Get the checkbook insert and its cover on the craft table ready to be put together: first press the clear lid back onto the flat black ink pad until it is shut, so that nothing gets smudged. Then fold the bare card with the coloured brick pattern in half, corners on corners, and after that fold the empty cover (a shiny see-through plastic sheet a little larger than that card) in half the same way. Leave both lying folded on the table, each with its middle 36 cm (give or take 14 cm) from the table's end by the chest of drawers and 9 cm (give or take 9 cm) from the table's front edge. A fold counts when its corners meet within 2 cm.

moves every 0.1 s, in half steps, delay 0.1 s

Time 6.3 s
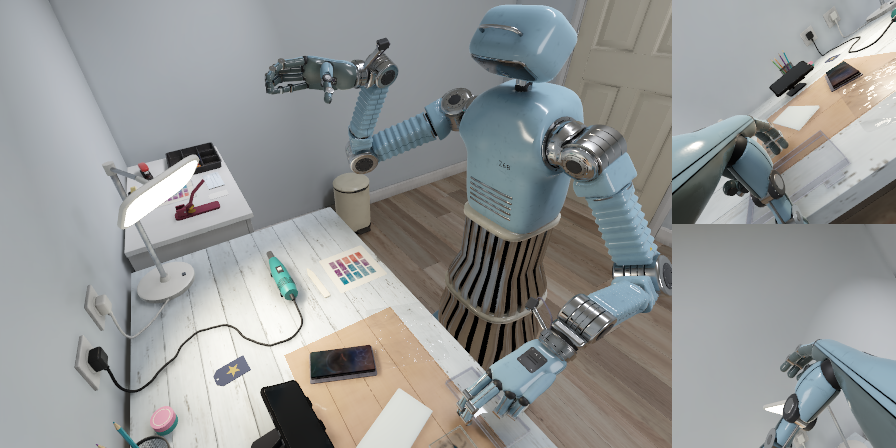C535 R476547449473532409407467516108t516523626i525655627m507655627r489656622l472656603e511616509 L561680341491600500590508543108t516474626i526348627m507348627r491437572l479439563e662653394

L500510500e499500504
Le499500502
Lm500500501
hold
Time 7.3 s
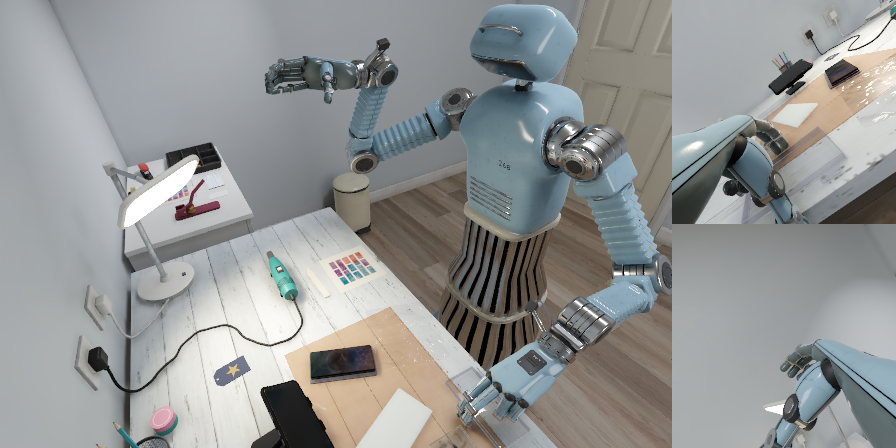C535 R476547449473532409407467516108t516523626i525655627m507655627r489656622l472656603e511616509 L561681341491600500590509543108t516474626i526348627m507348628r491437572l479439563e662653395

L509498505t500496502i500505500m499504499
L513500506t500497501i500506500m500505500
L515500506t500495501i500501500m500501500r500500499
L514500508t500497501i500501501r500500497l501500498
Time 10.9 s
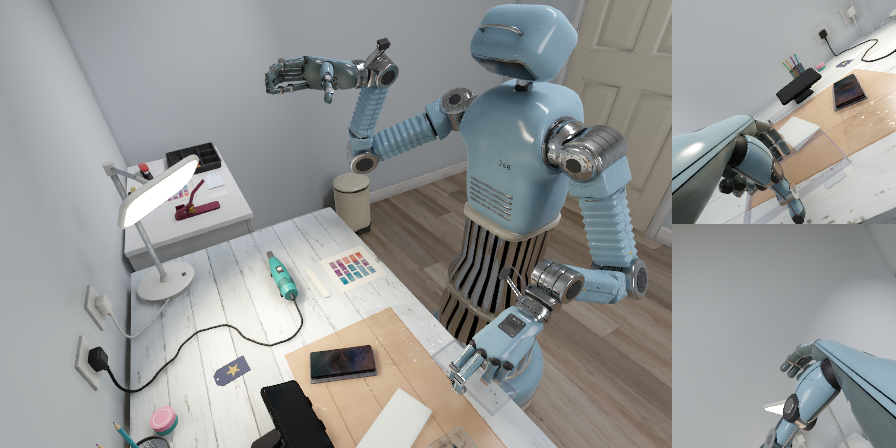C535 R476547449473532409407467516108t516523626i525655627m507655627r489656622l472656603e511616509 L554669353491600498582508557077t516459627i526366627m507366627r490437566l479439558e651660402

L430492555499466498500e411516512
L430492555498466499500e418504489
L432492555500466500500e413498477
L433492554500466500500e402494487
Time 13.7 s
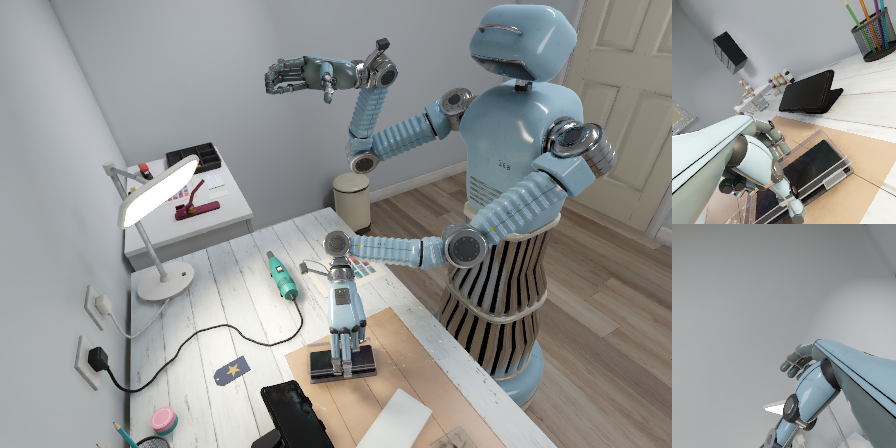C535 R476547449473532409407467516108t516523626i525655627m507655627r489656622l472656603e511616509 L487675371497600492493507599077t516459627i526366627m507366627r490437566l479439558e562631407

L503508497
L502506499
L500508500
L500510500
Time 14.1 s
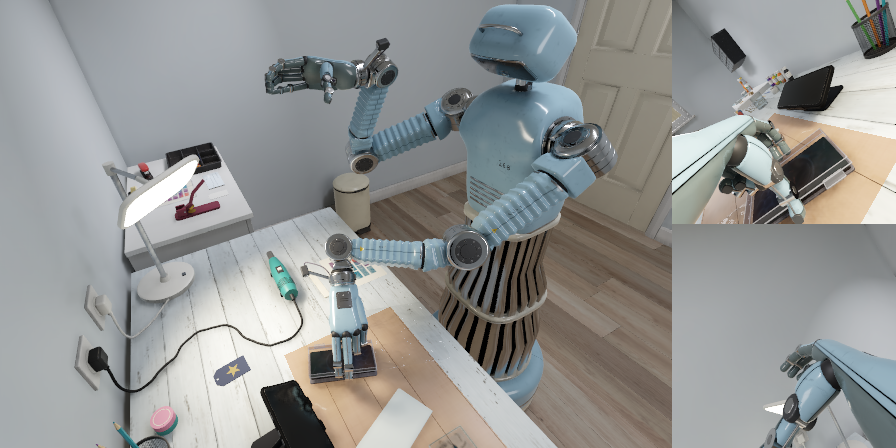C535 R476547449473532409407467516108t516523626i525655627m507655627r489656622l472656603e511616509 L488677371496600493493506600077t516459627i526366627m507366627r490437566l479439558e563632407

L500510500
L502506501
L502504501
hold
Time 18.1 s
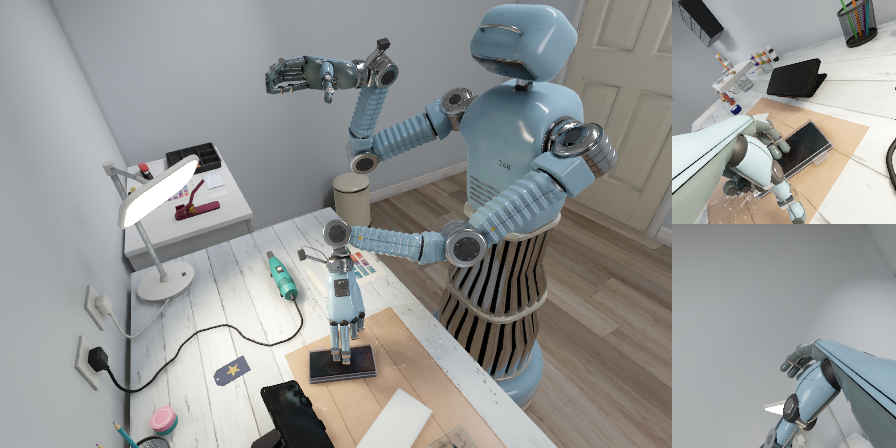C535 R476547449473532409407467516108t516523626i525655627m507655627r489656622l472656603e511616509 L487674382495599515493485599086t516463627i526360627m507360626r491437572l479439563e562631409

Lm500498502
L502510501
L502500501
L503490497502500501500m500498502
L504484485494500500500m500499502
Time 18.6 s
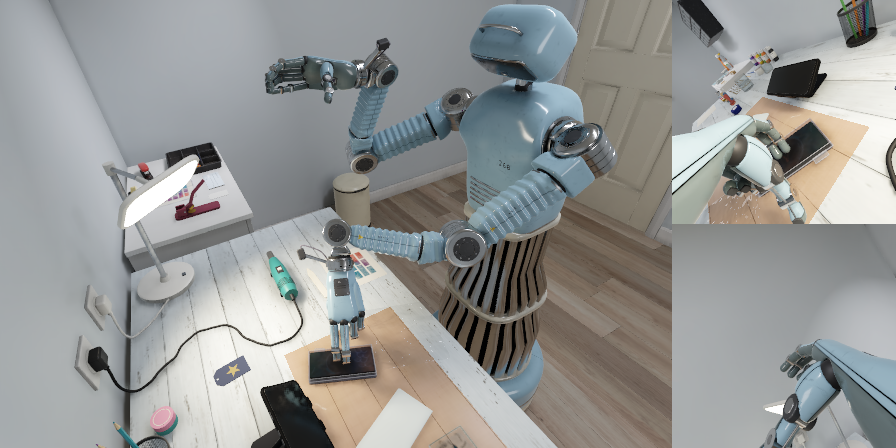C535 R476547449473532409407467516108t516523626i525655627m507655627r489656622l472656603e511616509 L487674382495599515493484599087t516463627i526360627m507358628r491437572l479439563e562631409

L504484472486500498500m500501500
L503498459478500498500m500502499
L502510455473500499500m500502498
L504514464479500500500
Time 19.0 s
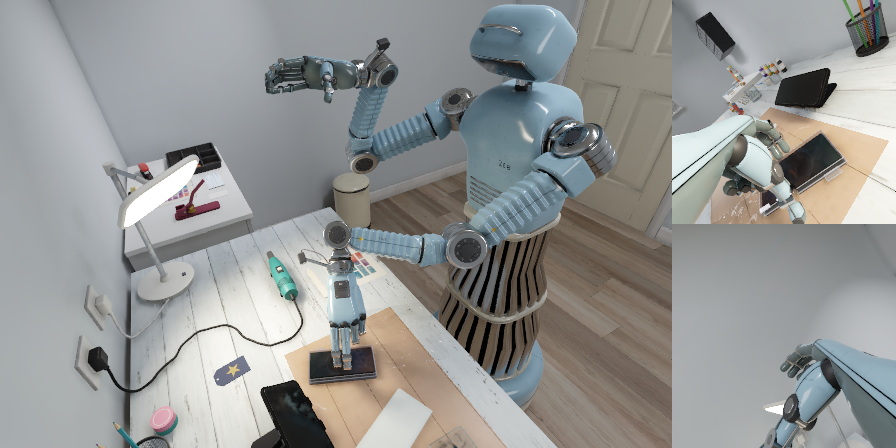C535 R476547449473532409407467516108t516523626i525655627m507655627r489656622l472656603e511616509 L487672375497600502493497600087t516463627i526360627m507359628r491437572l479439563e562631407

L504516478487500501500
L503522490
L501526498498500499500
L499522502
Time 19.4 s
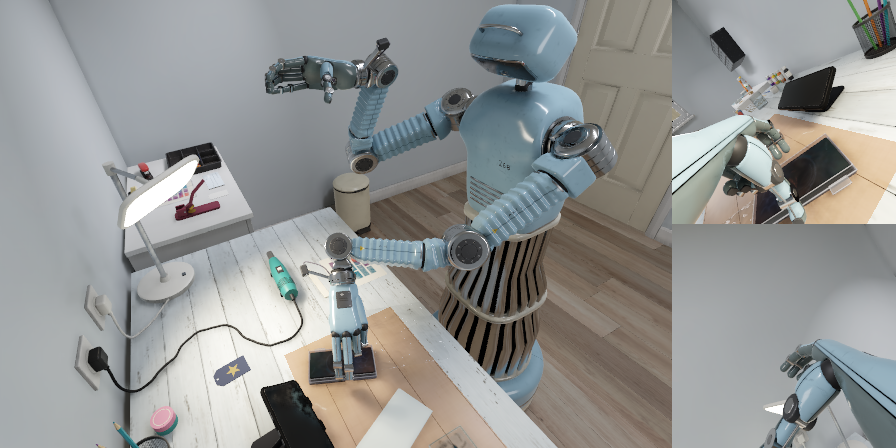C535 R476547449473532409407467516108t516523626i525655627m507655627r489656622l472656603e511616509 L488677370497600494492506600086t516463627i526360627m507360627r491437572l479439563e563632407

L499514502
L500506500
hold
L502500501
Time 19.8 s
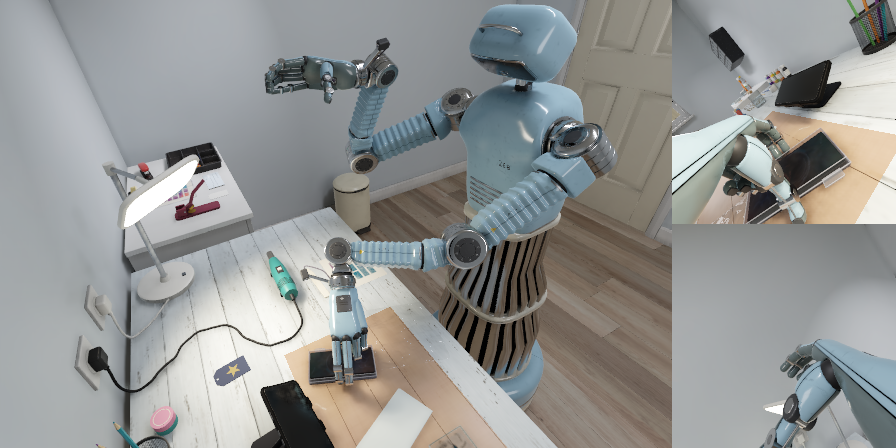C535 R476547449473532409407467516108t516523626i525655627m507655627r489656622l472656603e511616509 L488679370497600494493506600086t516463627i526360627m507360627r491437572l479439563e562632408

hold
Lt500491501i500510500m500510500
Lt500488501i500513500m500512500
Lt500488500m500511500
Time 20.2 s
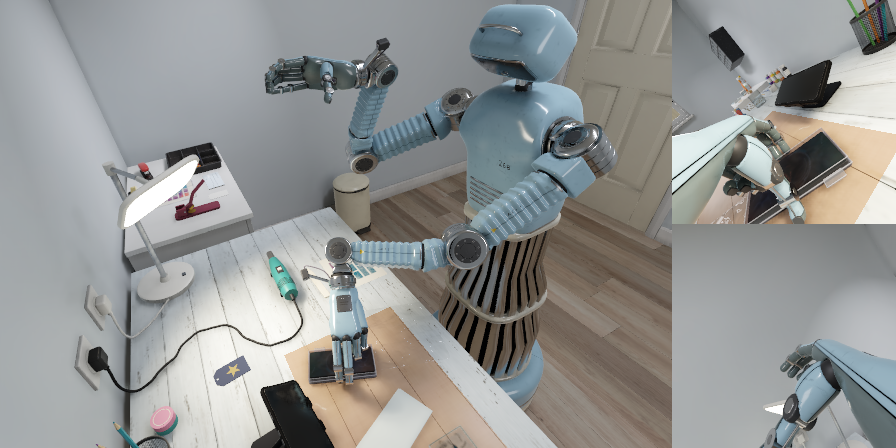C535 R476547449473532409407467516108t516523626i525655627m507655627r489656622l472656603e511616509 L488679370497600494493506600077t516459628i526365627m507365627r491437572l479439563e563632408

Lt500501500i500500501m499500500
Lt500501500r500500497l501500497
Lt500501500i499501500m500501500r500501496
Lt500498500l501500496
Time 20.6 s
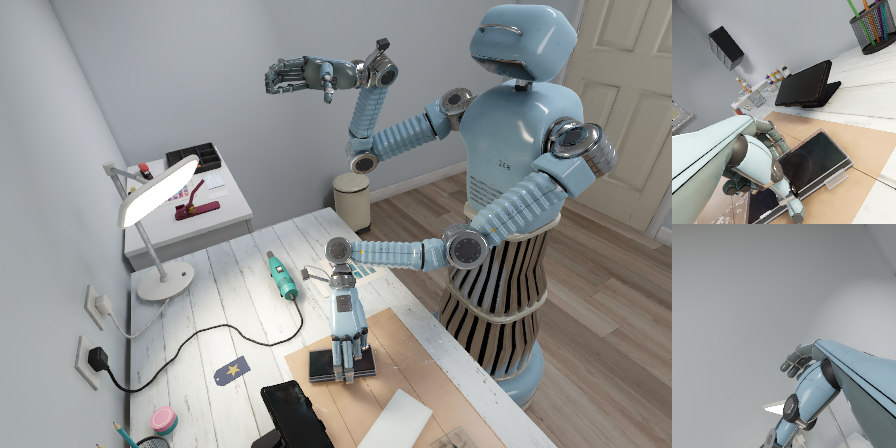C535 R476547449473532409407467516108t516523626i525655627m507655627r489656622l472656603e511616509 L488679370497600494493506600076t516458627i526366628m506366627r491437570l480439561e563632408

Li500502500r500500496l500500497
hold
hold
L500498500m500502500r499499498l501500499
L500494500
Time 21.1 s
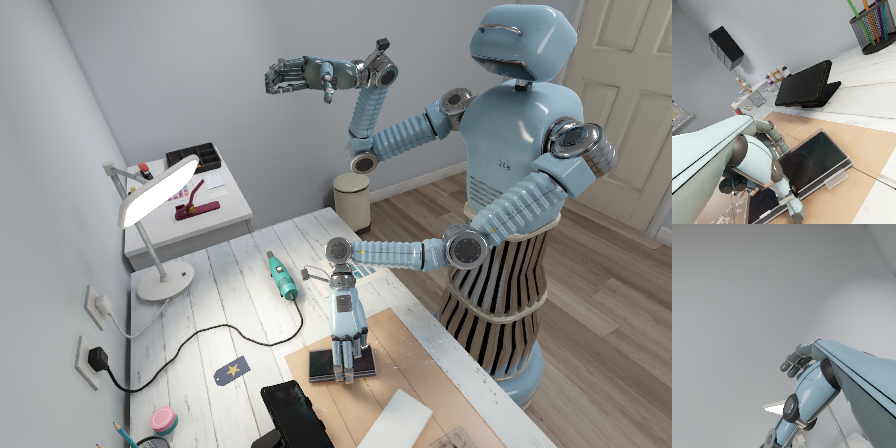C535 R476547449473532409407467516108t516523626i525655627m507655627r489656622l472656603e511616509 L488679370497600494493506600075t516457627i526366627m507366627r491438566l479439558e563632408

L500492500
L501492498
hold
hold
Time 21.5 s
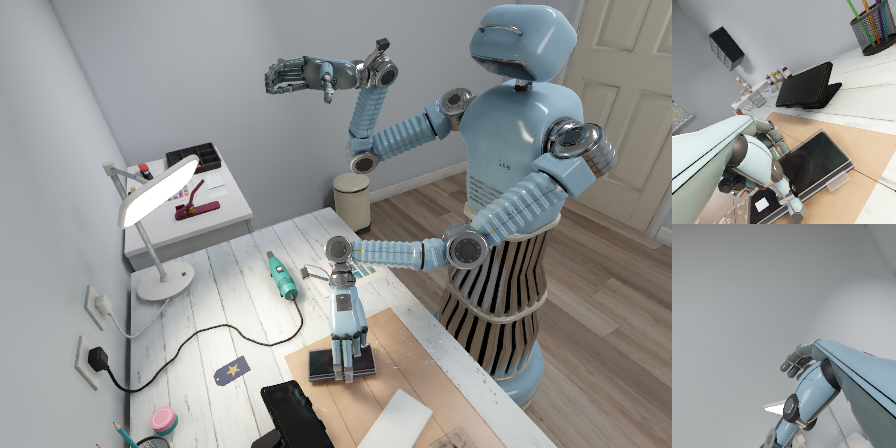C535 R476547449473532409407467516108t516523626i525655627m507655627r489656622l472656603e511616509 L488678370497600494493506600074t516457628i526367628m507366627r490437565l479439557e563632407

hold
L501502502
L501504502
L500506500
L501506498t500499500i500502500
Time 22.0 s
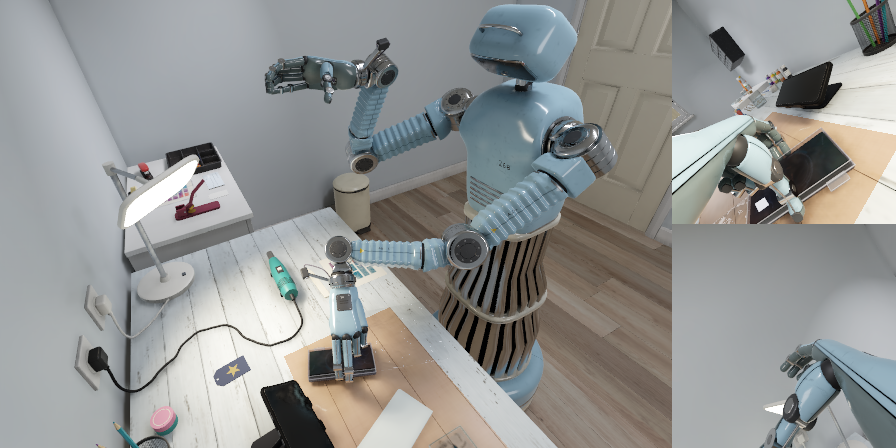C535 R476547449473532409407467516108t516523626i525655627m507655627r489656622l472656603e511616509 L488679370497600494493506600074t516457628i526367628m507366627r490437565l479439557e563632408

Li500501500m500501500l501500500
L502504501t500501500i500499500m500499500l500499500
Lt500504500i500497500m500497500l500500501
Lt500506499i500495500m500495500l500501500
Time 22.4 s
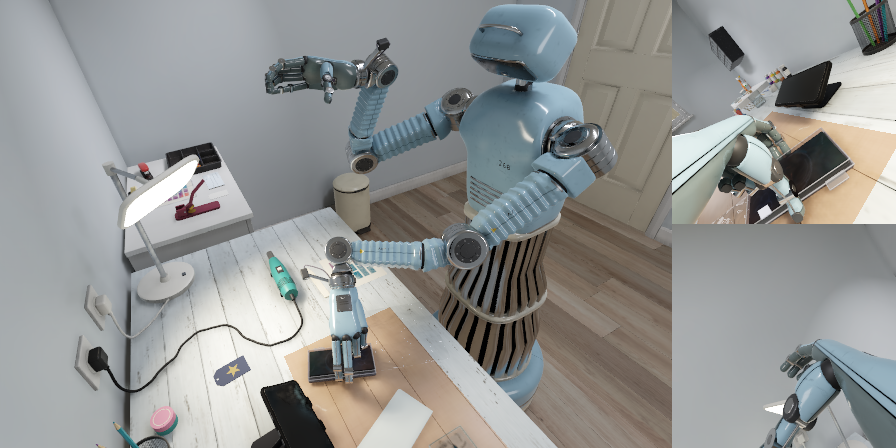C535 R476547449473532409407467516108t516523626i525655627m507655627r489656622l472656603e511616509 L488679370497600494493505600076t516458627i526366627m507365627r490437565l479438557e563632408

Lt500507499i500493500m500493500r500500503l501501503
Lm500495500l501501504
Lt500502500l502501504
Lr500500503l501500502
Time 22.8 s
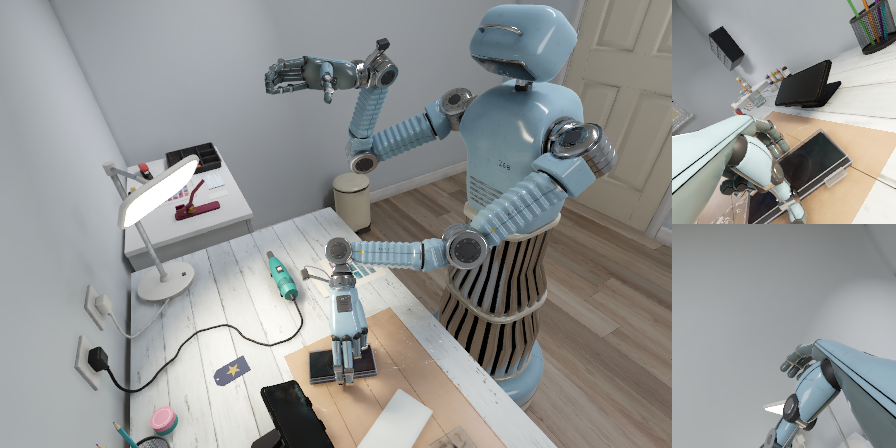C535 R476547449473532409407467516108t516523626i525655627m507655627r489656622l472656603e511616509 L488679370497600494493506600089t516464627i526359628m507359627r490437568l479440560e563632408

Lr500500503l501500502
Lt500499500
hold
Lt501499500
R502502501 Lr500500501
R505508505502498501500 L500492500
R508520515505496504500 L500482500
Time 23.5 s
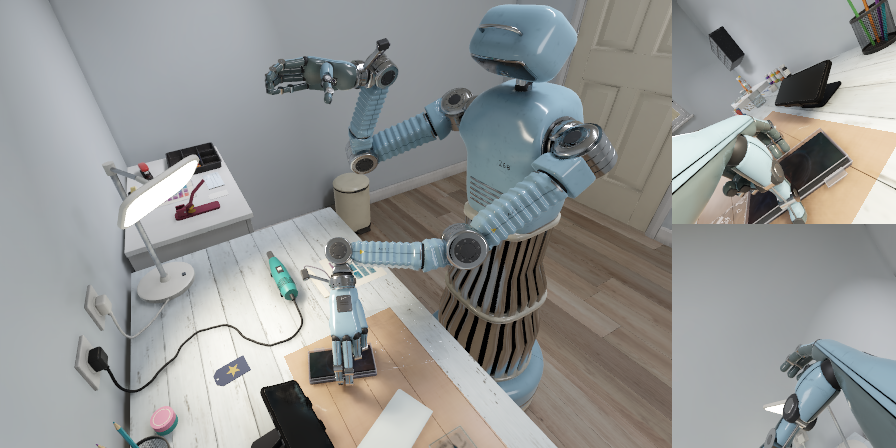C535 R476548449473532409407467516108t516523626i525655627m507655627r489656622l472656603e511617509 L488679370497600494493506600088t517463627i526358628m507358627r491437571l479440563e563632408

R515538527509492507500 L500468500
R520556539512490508500 L502458501t499504500i500494500m500494500
R526568549516486509500 L505456505500506500500t499511501i500488500m500486500e510506480
R529574552518484509500 L509462511498512499500t500514500i500488500e519516478
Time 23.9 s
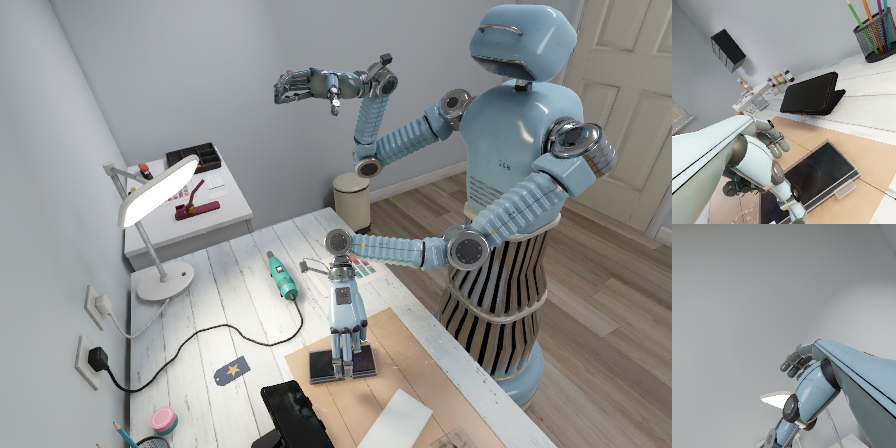C535 R480557456477538410408461507108t516523626i525655627m507655627r489656622l472656603e516625518 L488672370497600494493506600094t516465627i526355628m507355628r491437572l479440563e563632406

R525564545514486508500 L511478513498514501500t500512498e524522482
R519548537511490505500e559532579 L510490515499516502500
R514542531511492505500e570480655 L511496513499516502500
R516546532511492505500e596428709 L513498518498518501500
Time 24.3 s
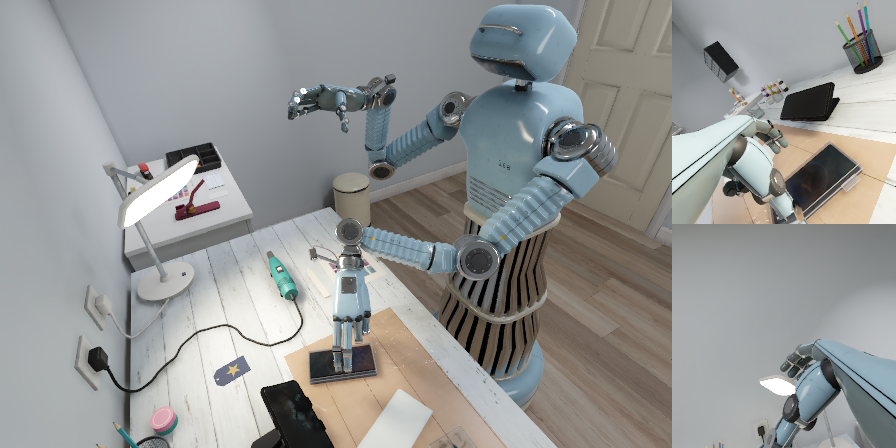C535 R485571465483546413411455495108t516523626i525655627m507655627r489656622l472656603e529637534 L490668373495600494505507600108t516479626i526345628m507345627r491437572l479440563e567636402

R523558536513488506500e615424679 L518500526498524501500
R528566539515484506500e618462613 L520502526498528501500
R529572546516484509500e619490571 L521504527498532501500t500500499
R527578551518484509500e622484562 L522504531498536501500
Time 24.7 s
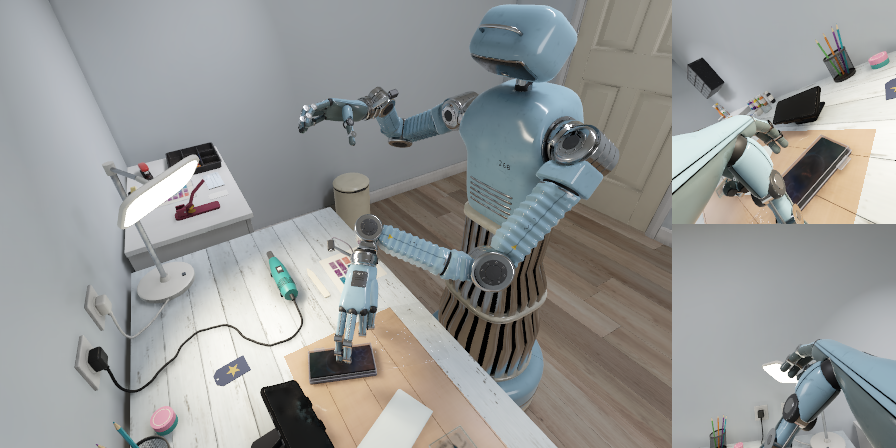C535 R490584474488554417414452481108t516523626i525655627m506655627r489656622l472656603e552625570 L493668379492599492523509597108t516478626i526345628m507345627r491437572l479440563e575643399

R528580554518484509500e618458561 L524504534497536503500
R529578552518484509500e606432557 L524504532497534503500t500502500
R524574553518486509500e587462531 L522504531499532504500
R523570552516488509500e570526495 L519502528499532502500
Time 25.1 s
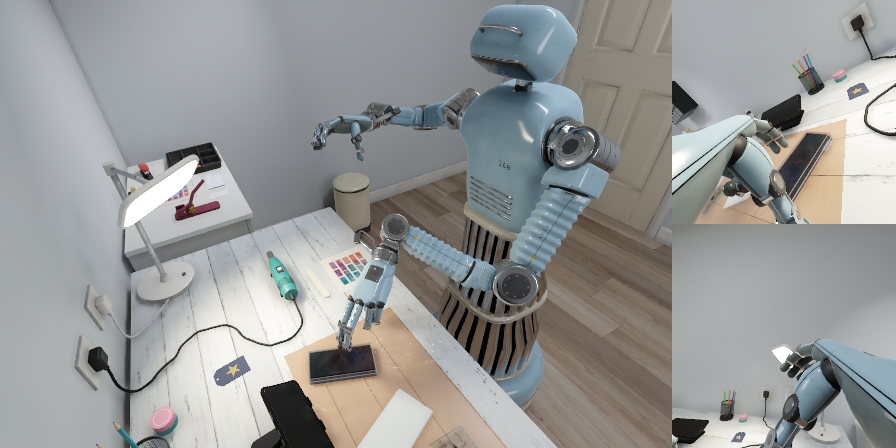C535 R496602485493565424421449464108t516523626i525655627m506655627r489656622l472656603e577617583 L498668386488599492548513587108t516476627i526345628m507345627r491437572l479440563e588650393

R524572548516486509500 L519504528498532501500
R528576548518484509500 L522504531497534503500
R531580551520482510500 L524504532497536503500
R535582554520482510500 L524504532497536503500
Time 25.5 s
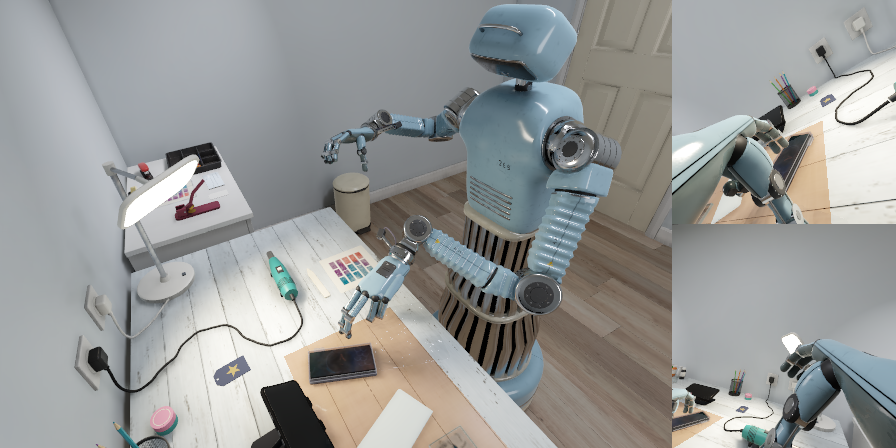C535 R502618497494573432429449451108t516523626i525655627m506655627r489656622l472656603e591627579 L503669393484599494568516571108t516477626i526345628m507345627r491437572l479440563e598652388

R533582553520482510500 L522504531497536503500
R531584551520482510500 L522504533499536502500
R531584551521480508500 L524504534499536502500
R533584553521480508500 L524502532497536503500e543482458
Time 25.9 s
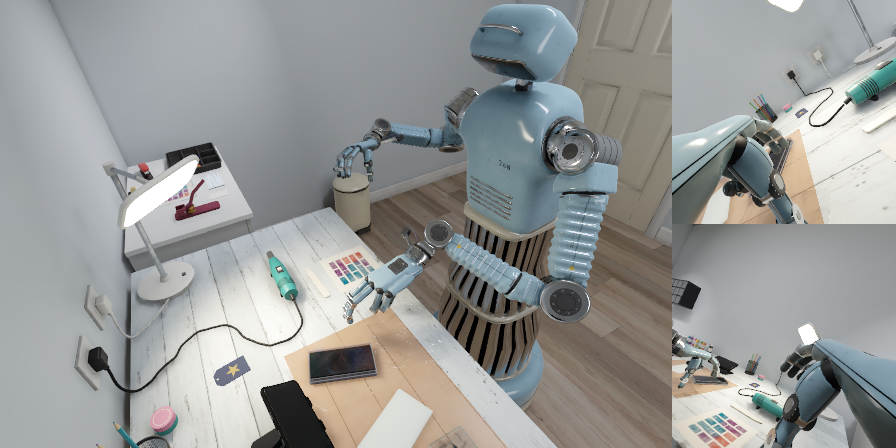C535 R509636509495581442441451436108t516523626i525655627m506655627r489656622l472656603e600636572 L507670400481598496585518550108t516477626i526345628m507345627r491437572l479440563e609652381

R533584553520482510500 L522502531497536503500
R533584551520482510500e513500498 L522504531497538503500
R533584551521482508500 L522504531499538504500
R533584551521482508500 L524504532499536502500
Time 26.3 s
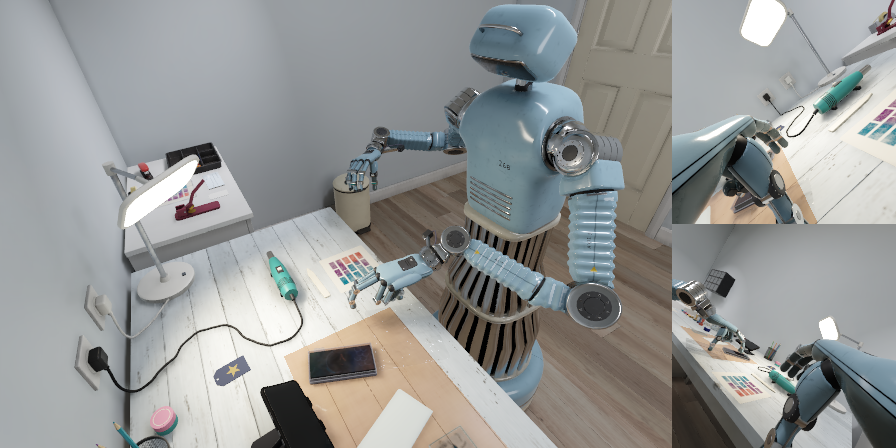C535 R515654521495588453453457423108t516523626i525655627m506655627r489656622l472656603e604637570 L512671408478597499595522524108t516477626i526345628m507345627r491437572l479440563e618648373

R533586551522482510500 L522502531498536501500
R531586551522482510500 L522504531497536503500
R532582549521482508500 L522504533499538504500
R529574544517484507500 L522504531497538503500
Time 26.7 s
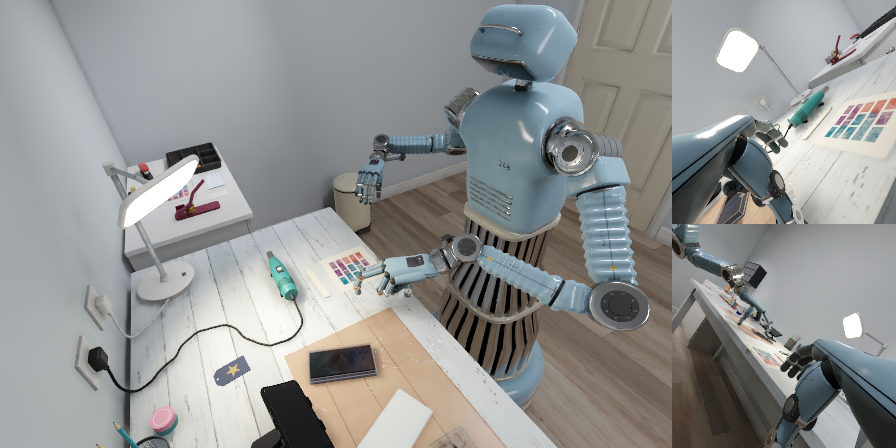C535 R522673534492594466466466412108t516523626i525655627m506655627r489656622l472656603e606638569 L517672415476597503597524496108t516477626i526345628m507345627r491437572l479440563e624642366

R523562536515486506500 L520502531497536503500
R516544523512490503500 L520502531498536501500
R511524513508494500500 L520504531498536501500
R505510505 L518504526499532502500
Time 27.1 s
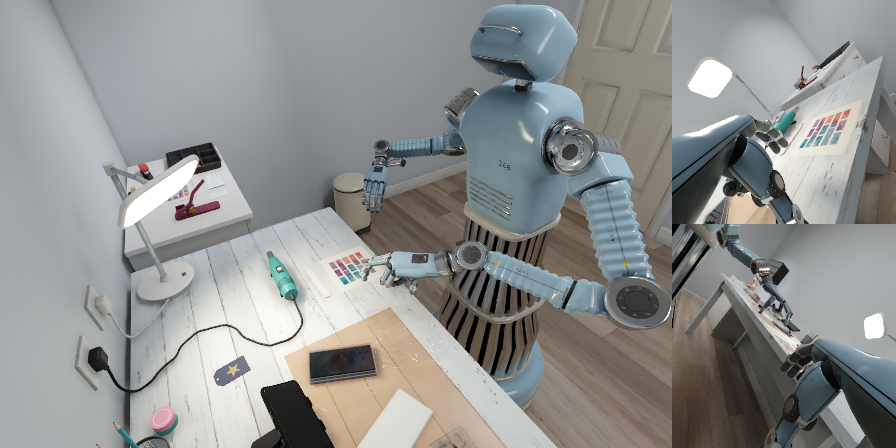C535 R526684541491596474475473407108t516523626i525655627m506655627r489656622l472656603e604638569 L522672423476597507592525469108t516477626i526345628m507345627r491437572l479440563e625633359

L515502521499526502500
R501500498 L509500513499518502500
L504500507500510500500
hold
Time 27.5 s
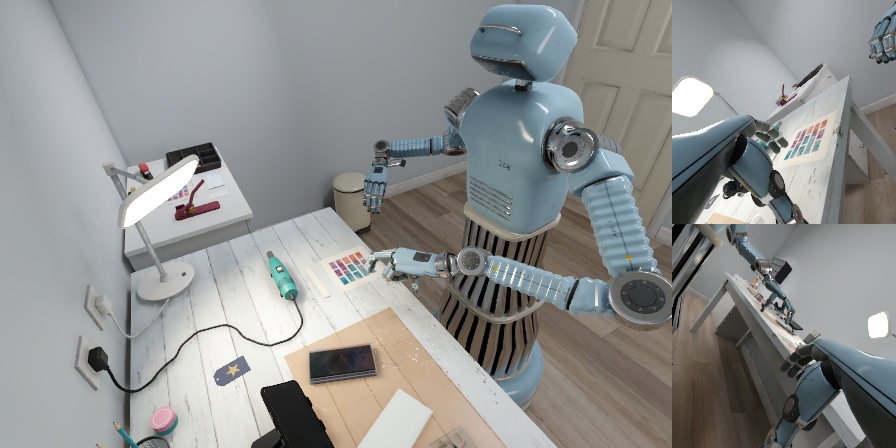C535 R527685542491597475476474407108t516523626i525655627m506655627r489656622l472656603e604638569 L525673427475596511585527454108t516477626i526345628m507345627r491437572l479440563e623627354

L500500500500502500500
hold
hold
Lt502499500i500498499
Lt525484502i500487494m500492499r500500504l501500501
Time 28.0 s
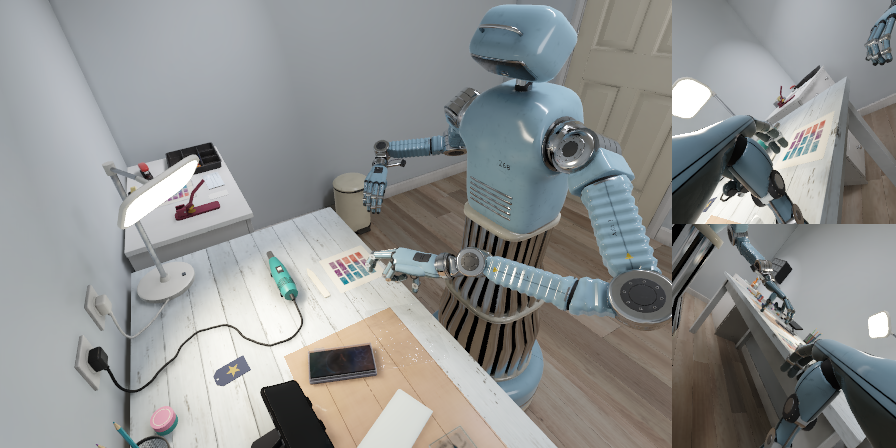C535 R527685542491597475476474407108t516523626i525655627m506655627r489656622l472656603e604638569 L525673427476596511584527453108t516477626i526345628m507345627r491437572l479440563e622625354

Lt555452490i501472484m499471493r498488535l501500512
Lt560423465i502465475m498456483r493434559l493471545
Lt528411441i502470473m498452470r488378531l479418541
Lt488427444m499471476r492374479l471392501
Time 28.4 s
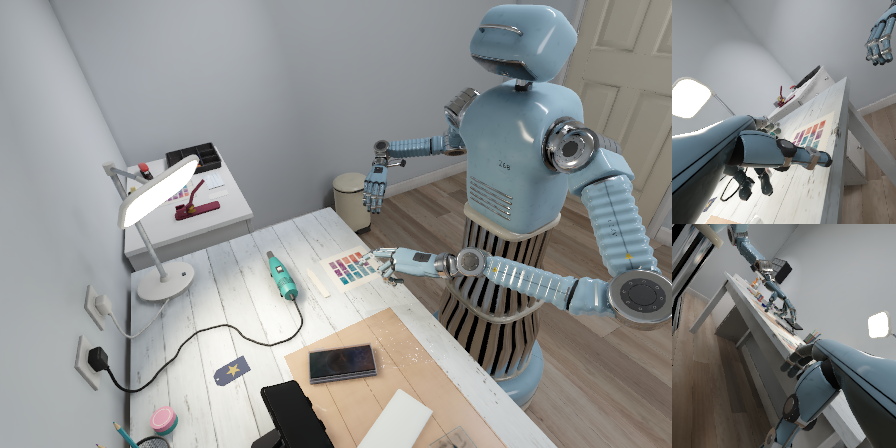C535 R527685542491597475476474407108t516523626i525655627m506655627r489656622l472656603e604638569 L525673427476596511584527453092t581418607i528311607m506306616r488401627l479427597e622625354

Lt475459467i501490486m499487485r496428463l481417469
Lt483485489i501494491m499494492r501479479
Lt491495497r500492489l502490486
Rt502501501i500502499 Lm500498497
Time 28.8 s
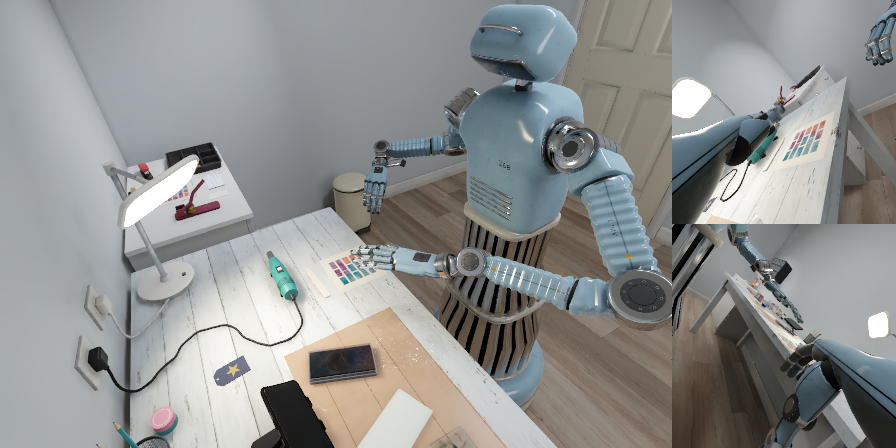C535 R527685542491597475476474407108t516523626i525655627m506655627r489656622l472656603e604638569 L525673427475596511584527453056t562362562i529297588m504283593r481301597l454327580e622625354

Rt525516502i501512494m500508499r500502499 Lr500495492
Rt555549490i502528485m499530493r498515495l498503497 Lt499500500r500498497l500499499
Rt560577465i503536475m499545483r496530487l493508492 Lt499500500
Rt528589441i502529475m498548470r493540475l487515482
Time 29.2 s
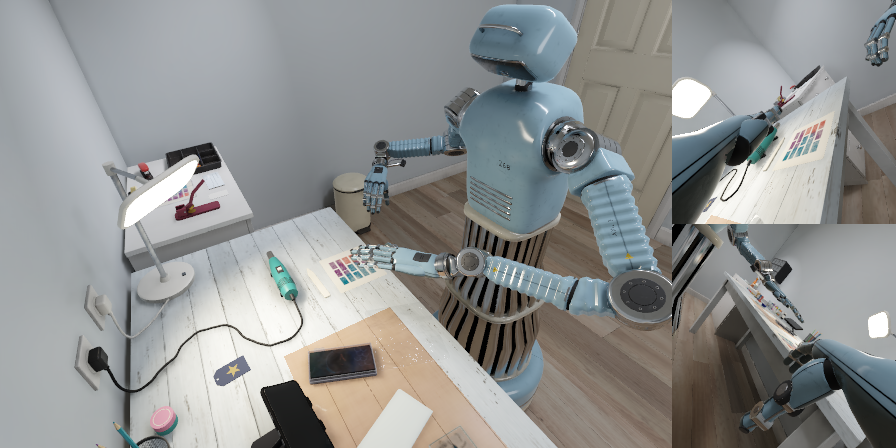C535 R527685542491597475476474407107t559552625i526677617m506676624r488666620l471657602e604638569 L525673427476596511584527453054t558360561i529296587m504282592r480294588l455325576e622625354

Rt488573444m499528477r494531475l486516479
Rt473542466i501510486m499512486r496518480
Ri501507489m500506492r498507489
Rm500504494l498504493
